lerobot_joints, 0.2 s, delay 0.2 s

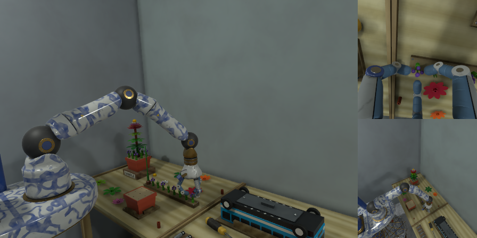R joints 2 65 -25 77 32 45 -108, 587 -167 52, 0 0 -100, 34 94 0, 31, tips 0 -23 133, 20 12 132, -21 12 132. Torso joints 577. Base. Camera -190 -902 599, 69 70 -18, 70 -71 -6
{"j1.pos": 2.3, "j2.pos": 65.0, "j3.pos": -24.9, "j4.pos": 77.2, "j5.pos": 32.2, "j6.pos": 45.0, "j7.pos": -107.5, "grip.pos": 22, "thumb_x.pos": 0.0, "thumb_y.pos": -23.3, "thumb_z.pos": 132.8, "index_x.pos": 20.3, "index_y.pos": 11.8, "index_z.pos": 132.3, "middle_x.pos": -20.5, "middle_y.pos": 11.8, "middle_z.pos": 132.5, "t1.pos": 577.5, "forward.pos": 0.0, "left.pos": 0.0, "turn_left.pos": 0.0}

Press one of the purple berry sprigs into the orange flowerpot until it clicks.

{"j1.pos": 2.6, "j2.pos": 68.1, "j3.pos": -24.5, "j4.pos": 76.5, "j5.pos": 34.5, "j6.pos": 42.3, "j7.pos": -109.5, "grip.pos": 13, "thumb_x.pos": 0.0, "thumb_y.pos": -15.7, "thumb_z.pos": 132.8, "index_x.pos": 14.2, "index_y.pos": 8.2, "index_z.pos": 132.3, "middle_x.pos": -14.4, "middle_y.pos": 8.2, "middle_z.pos": 132.5, "t1.pos": 577.7, "forward.pos": 0.1, "left.pos": 0.1, "turn_left.pos": 0.0}
